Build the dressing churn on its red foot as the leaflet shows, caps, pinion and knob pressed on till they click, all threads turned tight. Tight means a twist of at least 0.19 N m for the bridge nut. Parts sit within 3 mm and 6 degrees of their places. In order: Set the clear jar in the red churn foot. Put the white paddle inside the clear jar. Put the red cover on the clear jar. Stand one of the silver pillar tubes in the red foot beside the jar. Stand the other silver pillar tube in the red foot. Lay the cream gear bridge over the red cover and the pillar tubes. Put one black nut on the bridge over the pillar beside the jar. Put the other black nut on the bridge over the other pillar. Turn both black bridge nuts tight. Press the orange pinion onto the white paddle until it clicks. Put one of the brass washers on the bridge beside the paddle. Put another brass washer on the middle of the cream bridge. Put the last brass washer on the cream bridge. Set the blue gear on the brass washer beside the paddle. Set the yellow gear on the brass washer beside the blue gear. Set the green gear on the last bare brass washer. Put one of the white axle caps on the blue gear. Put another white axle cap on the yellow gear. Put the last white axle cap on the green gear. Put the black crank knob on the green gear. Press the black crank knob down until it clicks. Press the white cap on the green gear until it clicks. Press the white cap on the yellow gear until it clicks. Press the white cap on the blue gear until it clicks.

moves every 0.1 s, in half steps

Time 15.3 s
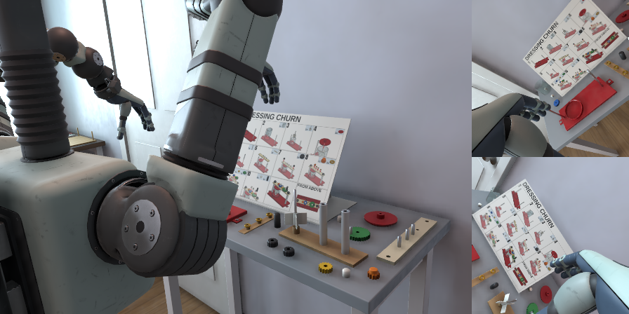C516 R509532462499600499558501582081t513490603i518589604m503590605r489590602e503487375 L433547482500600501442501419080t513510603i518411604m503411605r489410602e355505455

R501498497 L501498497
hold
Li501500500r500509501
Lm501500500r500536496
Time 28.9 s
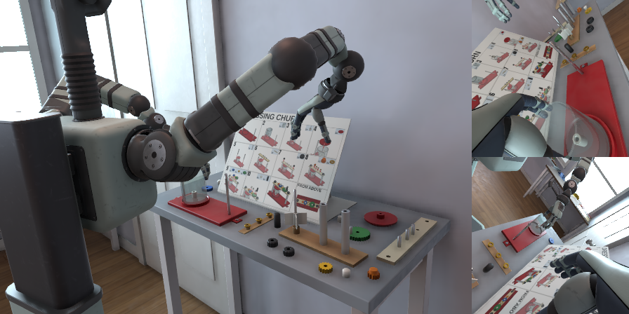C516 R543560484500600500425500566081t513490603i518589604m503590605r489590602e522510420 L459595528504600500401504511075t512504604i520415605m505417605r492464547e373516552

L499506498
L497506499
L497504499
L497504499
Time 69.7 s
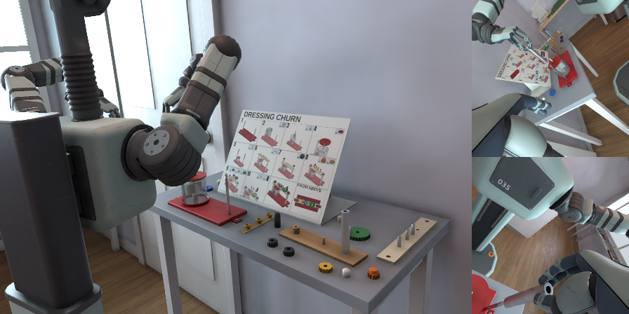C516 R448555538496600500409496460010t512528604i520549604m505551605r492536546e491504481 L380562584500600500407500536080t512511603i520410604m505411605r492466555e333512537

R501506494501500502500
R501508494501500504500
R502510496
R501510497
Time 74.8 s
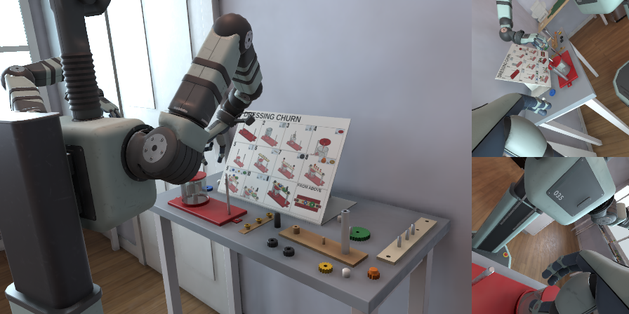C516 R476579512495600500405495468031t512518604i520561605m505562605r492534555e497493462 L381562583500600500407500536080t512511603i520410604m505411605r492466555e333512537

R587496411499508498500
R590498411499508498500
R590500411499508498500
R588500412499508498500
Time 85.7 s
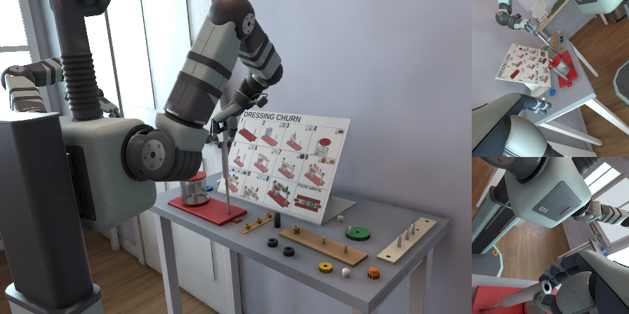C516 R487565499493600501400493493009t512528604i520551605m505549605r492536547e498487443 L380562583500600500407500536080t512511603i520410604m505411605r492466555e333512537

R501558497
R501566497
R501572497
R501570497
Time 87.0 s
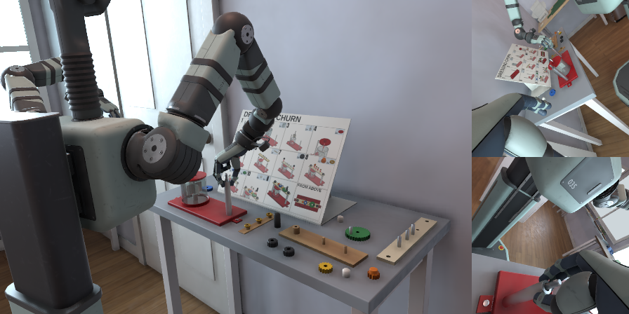C516 R486592499493600501400493493010t512528604i520551605m505549605r492536547e498494462 L380563583500600500407500536080t512511603i520410604m505411605r492466555e333512537

R501498497t500499500i500501500m500501500
hold
R501496497t500499500i500501500
R501492497t500499500m500501500
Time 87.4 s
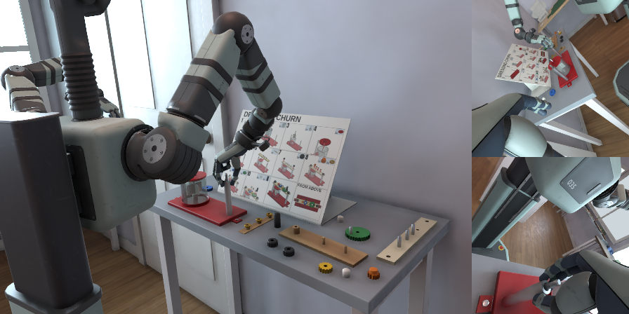C516 R486591499493600501400493493013t512526604i520553606m505550605r492536547e498493461 L380563584500600500407500536080t512511603i520410604m505411605r492466555e333512537

R502478496t500497500i500503500m500503500
R504462495500502500500t500494500i500506500m500508500r500499502
R511446491500512500500t500494500m500508500r500499504
R520442487500522500500t501500500i500499500m500502500r500500505
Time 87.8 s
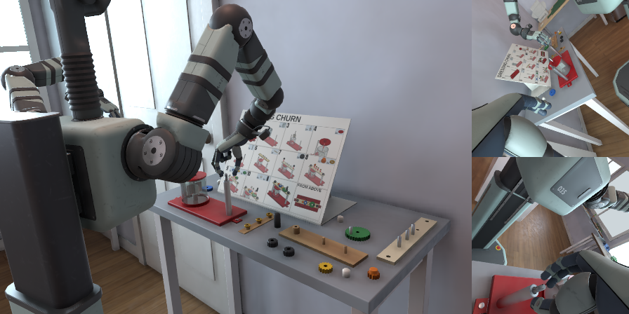C516 R488582499493600501400493499025t512521604i520559606m505558605r492535549e497490455 L380563584500600500407500536080t512511603i520410604m505411605r492466555e333512537

R538460477500540500500t500498500i500501500m500502500r500499505
R552482470500558500500t500495500i500504500m500505500r500499504
R561498469500566500500t500491500i500509500m500509500r500499504
R561506469502566499500t500489500i500511500m500511500
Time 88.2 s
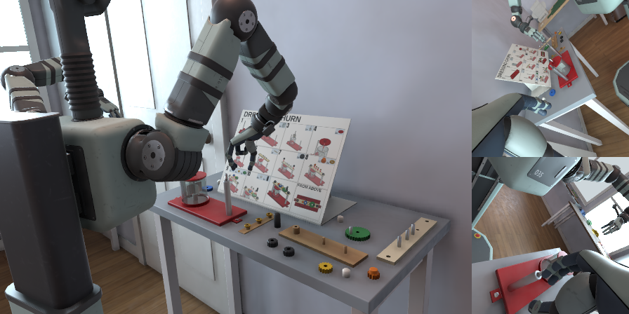C516 R500579493495600504409494541035t512516604i520563606m505564605r492534555e499487440 L381562583500600500407500536080t512511603i520410604m505411605r492466555e333512537

R561512469500566500500t500490500i500509500m500509500e498496461
R560512467499566498500e487492487
R559512470499566498500e481490511
R558510471499566498500e482492524
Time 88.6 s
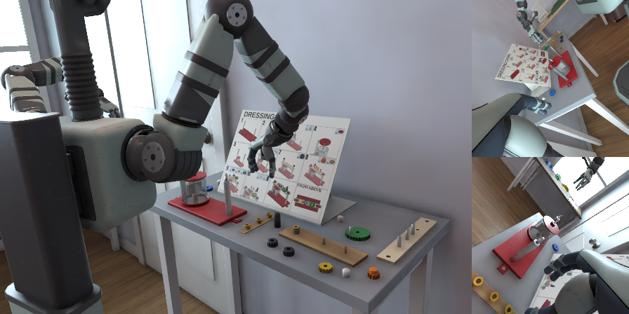C516 R513582487498600505440495580050t512508604i520570606m505571605r492534556e497486436 L380562583500600500407500536080t512511603i520410604m505411605r492466555e333512537

R559510470500566500500e486496533
R561512469500566500500e490500543
R561512469500564500500e494506549
R559512470497564499500e497510557
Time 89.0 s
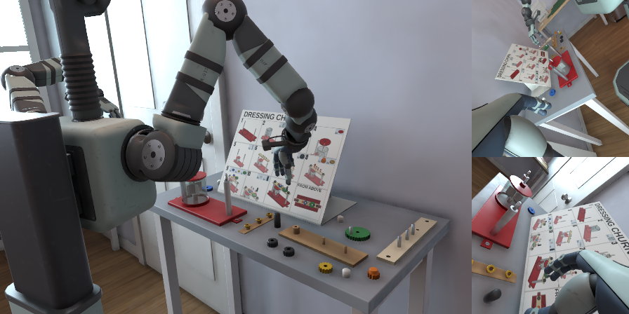C516 R526584481500600505485495599051t512507604i520570606m505571605r492534556e494486444 L381562583500600500407500536080t512511603i520410604m505411605r492466555e333512537

R559512470497566499500e500510548
R559510470500566500500e502508528
R560510467500566500500
R560512467500566500500
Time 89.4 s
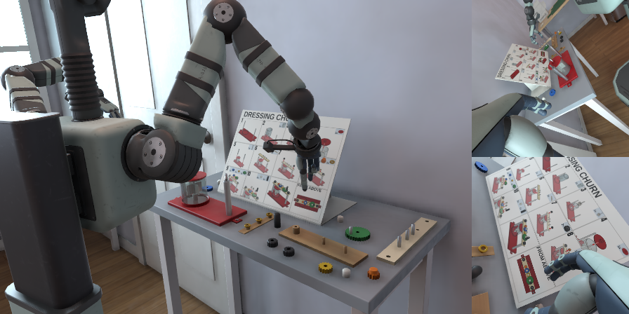C516 R540587475502600503535496594051t512507604i520570606m505571605r492534556e494487451 L380562583500600500407500536080t512511603i520410604m505411605r492466555e333512537

R558512468500566500500
R559512470498566501500
R559512470498566501500
R561512469498566501500
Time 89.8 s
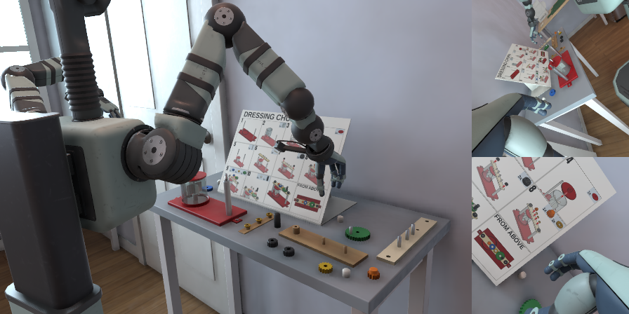C516 R553590469502600501576498566051t512507604i520570606m505571605r492534556e494489457 L381562583500600500407500536080t512511603i520410604m505411605r492466555e333512537

R561512469500566500500
R561510469500566500500
R559510470501566502500e505526544
R559512470501566502500e510530541
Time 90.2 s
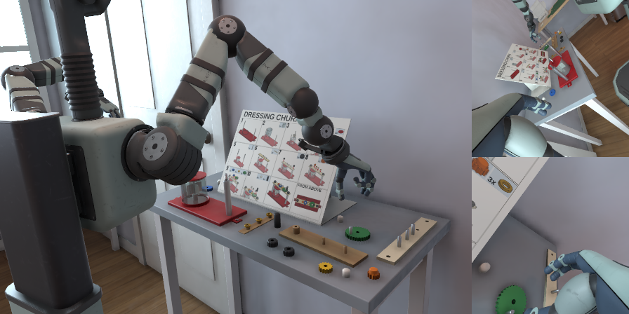C516 R566592463502600499598498522051t512507604i520570606m505571605r492534556e494495467 L380562583500600500407500536080t512511603i520410604m505411605r492466555e333512537

R561512469501568502500e515536541
R561512469500568500500e520540534
R561512469500568500500e527542526
R561512469501568502500e537544516
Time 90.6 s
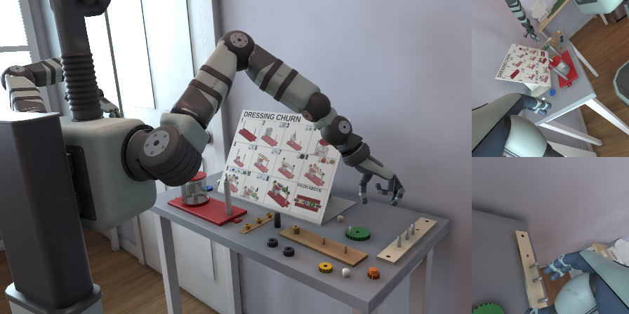C516 R580595456501600499596499472051t512507604i520571606m505571605r492534556e499503473 L380563584500600500407500536080t512511603i520410604m505411605r492466555e333512537

R561512469501566502500
R558514468500564500500
R549526472500554500500
R536538481500540500500
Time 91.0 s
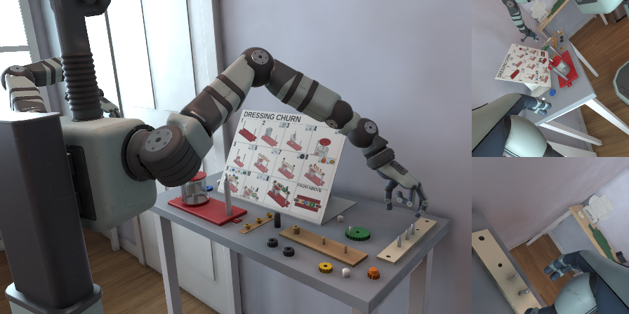C516 R591600451499600499575500434051t512507604i520571606m505571605r492534556e509512474 L381562583500600500407500536080t512511603i520410604m505411605r492466555e333512537

R521538488500524500500
R508534494
R501518497502502499500
hold
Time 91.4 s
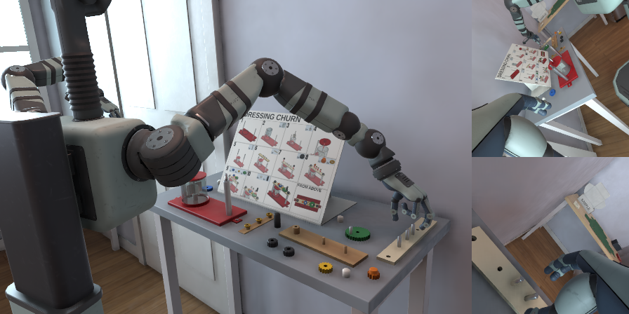C516 R593606450499600499569500428051t512507604i520571606m505571605r492534556e514519473 L381562583500600500407500536080t512511603i520410604m505411605r492466555e333512537

hold
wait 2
R498500501
hold
hold
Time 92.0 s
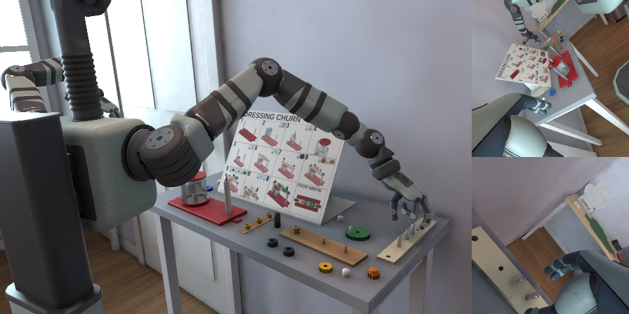C516 R593606450499600499570500428051t512507604i520571606m505571605r492534556e514518473 L381562583500600500407500536080t512511603i520410604m505411605r492466555e333512537

hold
R499512498
R500524500
R503534501
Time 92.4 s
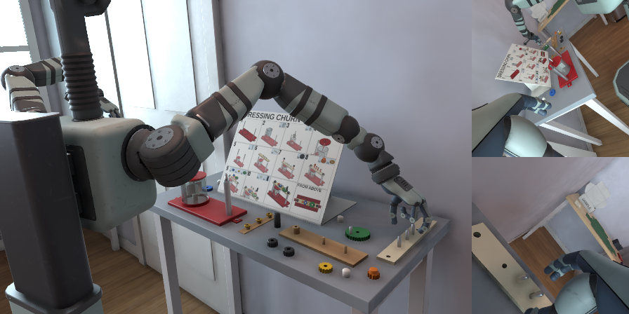C516 R593609451499600499570500428051t512507604i520571606m505571605r492534556e515520473 L381562583500600500407500536080t512511603i520410604m505411605r492466555e333512537

R503540501t500503500i500499500m500498500
R500538500t500502500i500500499m500499500
R499530498t501508500i500497500m500497500r500500499
R499520498t500501500i500499500m500499500r500499500
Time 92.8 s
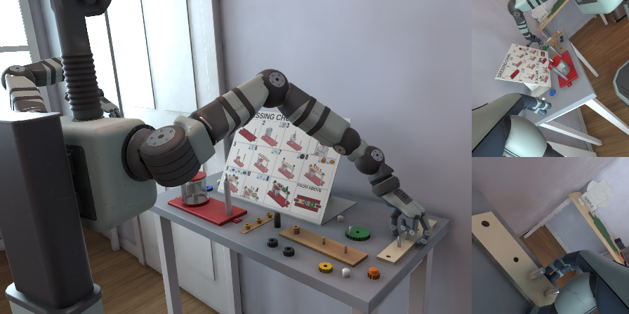C516 R593617451499600499570500428045t513512604i520569605m505569605r492534555e517525474 L381562583500600500407500536080t512511603i520410604m505411605r492466555e333512537

R499512498500498500500t500502500i500498500m500499500
Rt501510499i499494499m500495499r500500499
Rt501518497i499491499m500491498r500500497
Rt501519497i499491499m500491498
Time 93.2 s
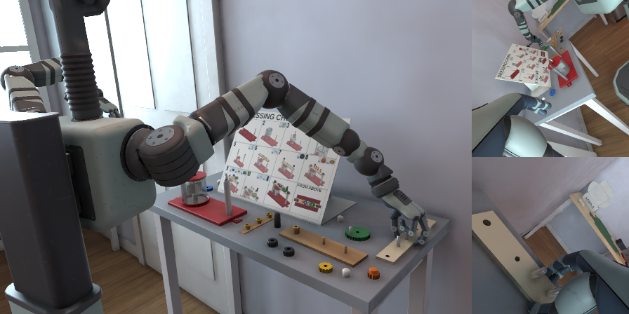C516 R593617451499600499570500429037t513515604i519565605m505565604r492534554e518526474 L380563583500600500407500536080t512511603i520410604m505411605r492466555e333512537

R501508497t501517497i500493499m500493499r500500498
Rt502520496i500491499m500492499r500500498
Rt502522495i499488499m500489498r500500498
Rt502522494i499488498r500500498
Rt502523494i499488498m500489497r500500498
hold
Rr500501498
hold
R499502498
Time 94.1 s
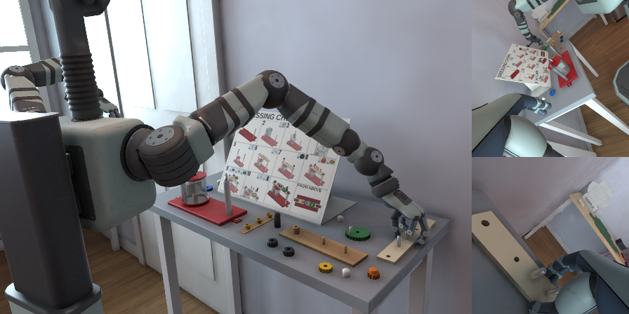C516 R593617451500600499570500429035t513516604i520563605m506563605r492534549e518526474 L380563583500600500407500536080t512511603i520410604m505411605r492466555e333512537

R498496497
R499482498m499489497r500501499
R499466498
R497452499
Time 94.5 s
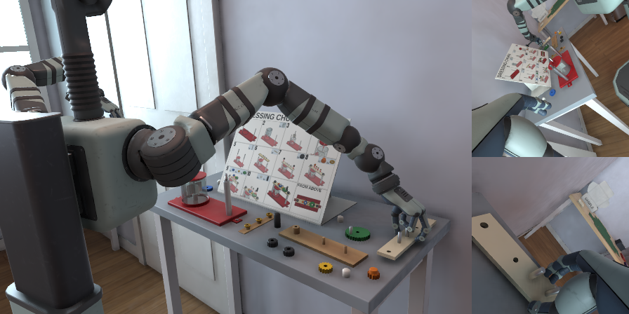C516 R594614451499600499570500429035t513516604i520563605m505563605r492535548e516523474 L381562583500600500407500536080t512511603i520410604m505411605r492466555e333512537

R496452498
R499468498
hold
R499498498
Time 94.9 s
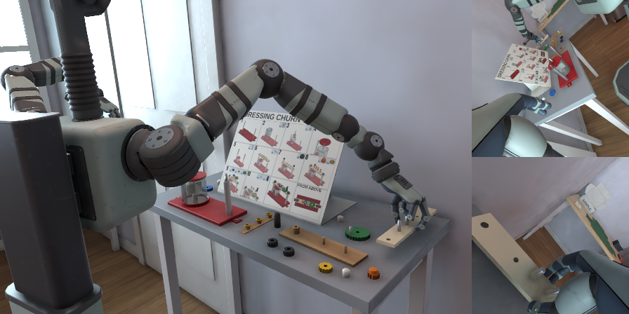C516 R593608451499600499570500429035t513516604i520563605m505563605r492536547e515519473 L380562583500600500407500536080t512511603i520410604m505411605r492466555e333512537

R499498498
B499501499
B494507490
B486518474
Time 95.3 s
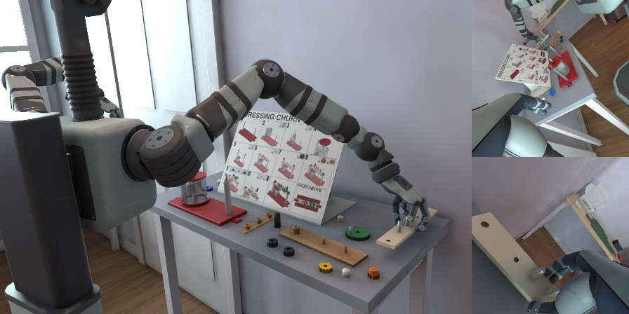C516 R593608449499600499570500428035t513516604i520563605m505563605r492536547e513519472 L381562584500600500407500537080t512511603i520410604m505411605r492466555e332512537

B477531456
B470540445
B468543441
Rt503523494r500501499 B470539445
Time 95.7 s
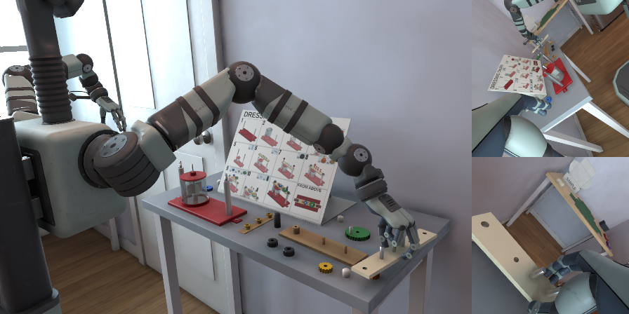C516 R571607419499600499558500418034t513516604i520563605m505563605r492536547e497519454 L382562584500600500414500551080t512511603i520410604m505411605r492466555e328512546

B476532454
B484521469
hold
hold
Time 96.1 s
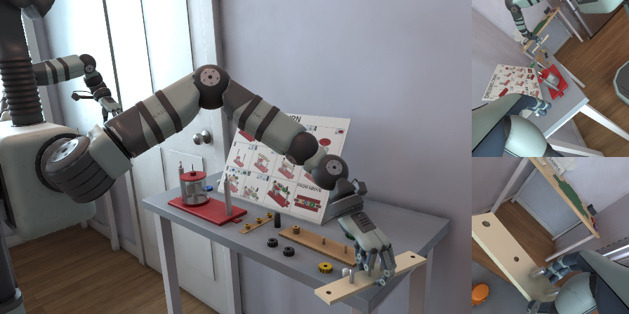C516 R555607403499600499549500413034t514516604i520563605m505563605r492537547e485520444 L384563585500600500419500559080t512511603i520410604m505411605r492466555e327512552

hold
hold
hold
hold
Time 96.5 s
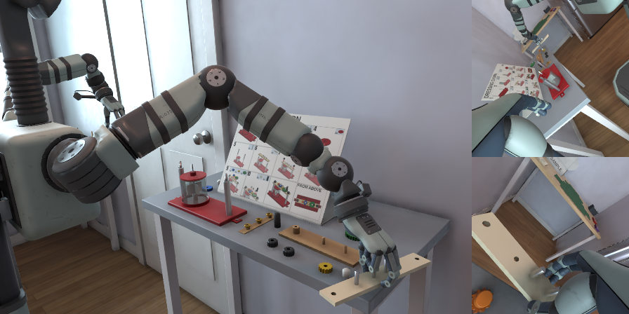C516 R557608403499600499550500413034t514516604i520563605m505563605r492537547e486519444 L385562585500600500419500559080t512511603i520410604m505411605r492466555e326512552

hold
hold
hold
hold
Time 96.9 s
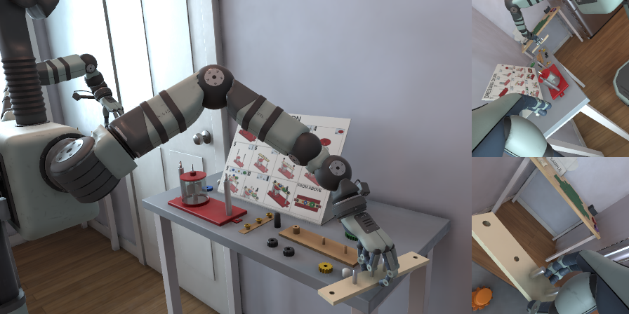C516 R557608403499600499550500413034t514516604i520563605m505563605r492537547e486519444 L385562585500600500419500559080t512511603i520410604m505411605r492466555e326512552

R484490516500492500500
R468482535500484500500
R456474556502474499500
R446470570502468499500
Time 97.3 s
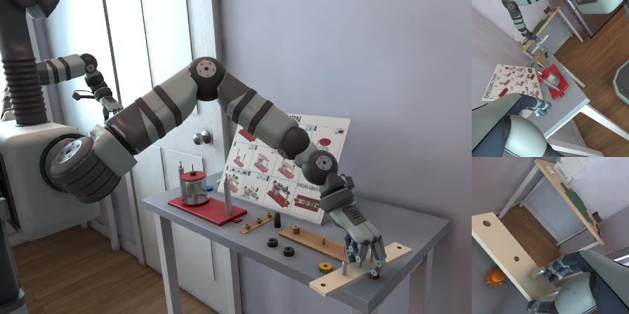C516 R551605410499600500559500420034t514516604i520563605m505563605r492537547e480514449 L385562585500600500419500559080t512511603i520410604m505411605r492466555e326512552

R440466576500466500500
R438466577500464500500
R437466578500464500500
R438466580500464500500
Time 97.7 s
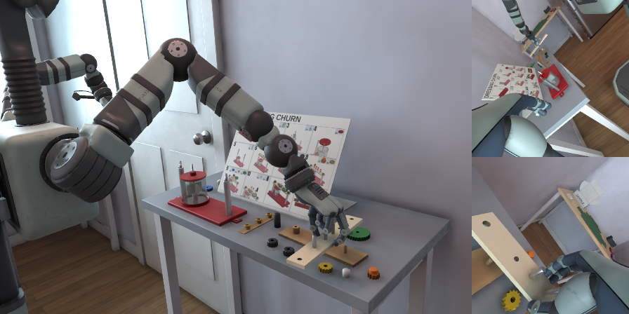C516 R538598427500600499579500438034t514516604i520563605m505563605r492537547e465504458 L384562585500600500419500559080t512511603i520410604m505411605r492466555e326512552

R438466580500464500500
R439466579500464500500e430456499
R438468580501464502500e440446471
R438468577501464502500e445448457
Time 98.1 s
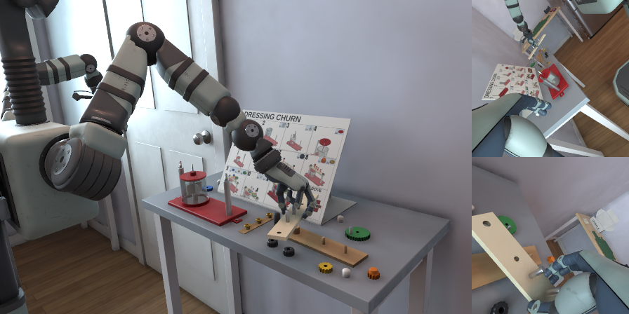C516 R524591445500600499592500462034t514516604i520563605m505563605r492537547e449494458 L384563585500600500419500559080t512511603i520410604m505411605r492466555e326512552

R438468577500462500500e446458462
R439466579502462499500e448466465
R441466580501464502500e454470463
R438468580501464502500t501523493e461474463
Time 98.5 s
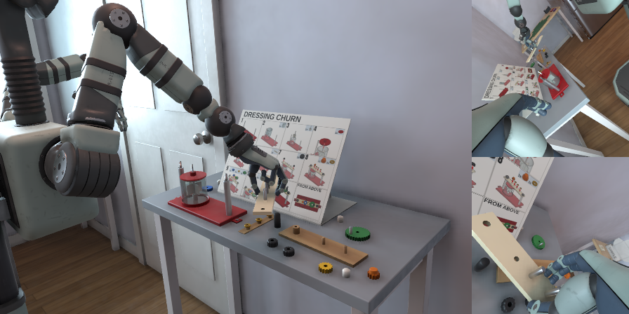C516 R510584463500600499599500489034t514516604i520563605m505563605r492537547e437486450 L384563585500600500419500559080t512511603i520410604m505411605r492466555e326512552

R439468579501464502500e470478462
R439468579501462502500e480482463
R439472579500462500500e488488467
R438478580500462500500e499492474
